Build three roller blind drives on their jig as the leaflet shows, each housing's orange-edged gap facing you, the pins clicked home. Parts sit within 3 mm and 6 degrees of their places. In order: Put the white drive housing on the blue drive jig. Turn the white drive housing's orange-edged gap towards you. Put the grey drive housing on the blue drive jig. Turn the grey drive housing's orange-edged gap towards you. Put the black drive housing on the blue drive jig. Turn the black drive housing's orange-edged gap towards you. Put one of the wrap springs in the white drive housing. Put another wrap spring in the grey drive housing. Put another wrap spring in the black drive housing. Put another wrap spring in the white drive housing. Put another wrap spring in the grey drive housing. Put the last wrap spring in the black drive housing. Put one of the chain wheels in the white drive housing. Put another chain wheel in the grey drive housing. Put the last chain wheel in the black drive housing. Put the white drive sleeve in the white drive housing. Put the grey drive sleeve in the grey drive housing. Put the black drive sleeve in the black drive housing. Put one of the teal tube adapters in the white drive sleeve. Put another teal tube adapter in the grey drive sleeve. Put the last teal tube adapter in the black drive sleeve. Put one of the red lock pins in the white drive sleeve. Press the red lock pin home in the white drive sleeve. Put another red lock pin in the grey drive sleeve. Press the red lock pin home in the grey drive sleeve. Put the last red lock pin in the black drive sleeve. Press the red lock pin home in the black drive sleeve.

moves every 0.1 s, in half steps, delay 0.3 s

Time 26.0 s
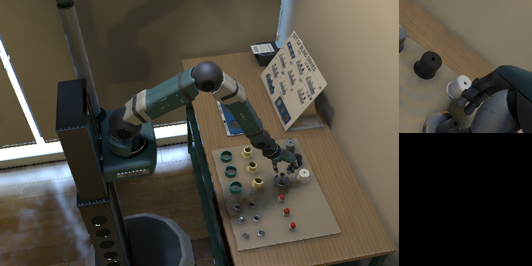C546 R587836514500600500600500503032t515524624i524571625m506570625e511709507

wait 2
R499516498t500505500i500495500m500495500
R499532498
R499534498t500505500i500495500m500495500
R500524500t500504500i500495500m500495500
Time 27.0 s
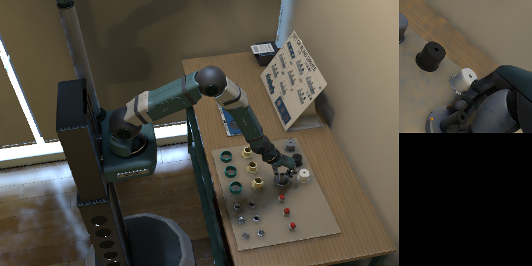C546 R587842513500600500600500503019t516530624i524564626m506563625e513714507

Rt500506498i499497498m500497498
R500500500500500500500t501513496i499495498m500495497
Rt502517494i499493497m500493496
R500498500
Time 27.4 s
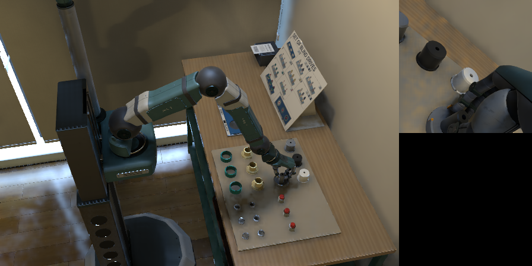C546 R587842513500600500600500503015t515530625i524560626m506560626e513714507

R500490500t501515495m499492497
R498480501i498493498
R495464509500498500500
R490452525500496500500
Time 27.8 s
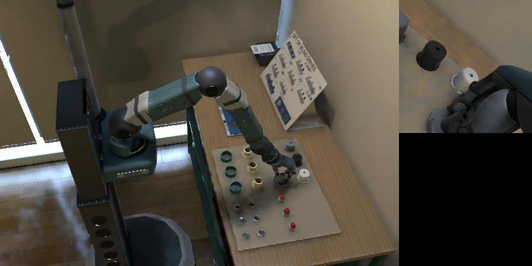C546 R587842513500600500600500503012t516533624i524559625m507560625e513713507

R478448551500490500500
R469452573500484500500
R463462592500482500500
R461474597500480500500
